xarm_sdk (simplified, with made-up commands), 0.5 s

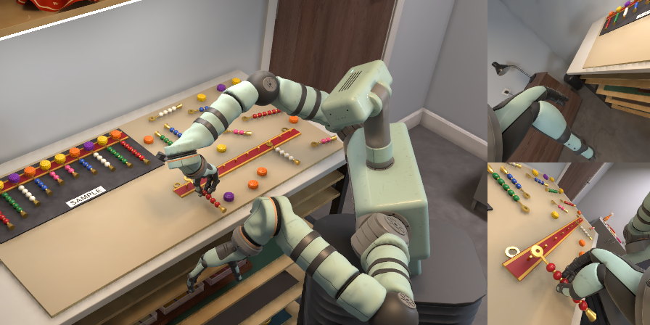R 524 -57 53, 0 0 -100, -68 -73 0, 10, tips 13 28 105, 17 51 105, 3 50 106. L 476 374 181, 0 0 -100, -96 -29 0, 81, tips 13 10 103, 18 -89 104, 3 -90 105. Base. Camera 485 1325 1227, -3 -79 -61, -100 -3 9
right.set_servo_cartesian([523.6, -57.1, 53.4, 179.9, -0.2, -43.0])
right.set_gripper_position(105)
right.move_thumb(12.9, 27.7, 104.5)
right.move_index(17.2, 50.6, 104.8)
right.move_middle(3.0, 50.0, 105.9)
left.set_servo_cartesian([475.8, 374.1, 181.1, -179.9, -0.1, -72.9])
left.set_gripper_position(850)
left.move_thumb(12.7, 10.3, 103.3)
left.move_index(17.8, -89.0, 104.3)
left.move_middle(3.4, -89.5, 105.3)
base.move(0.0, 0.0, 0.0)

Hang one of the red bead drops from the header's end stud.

right.set_servo_cartesian([523.9, -58.0, 37.4, 179.8, -0.2, -40.9])
right.set_gripper_position(0)
right.move_thumb(13.2, 44.7, 98.6)
right.move_index(17.6, 41.5, 101.5)
right.move_middle(3.7, 43.2, 102.7)
left.set_servo_cartesian([475.7, 373.9, 181.1, -179.9, -0.1, -72.9])
base.move(0.0, 0.1, 0.0)
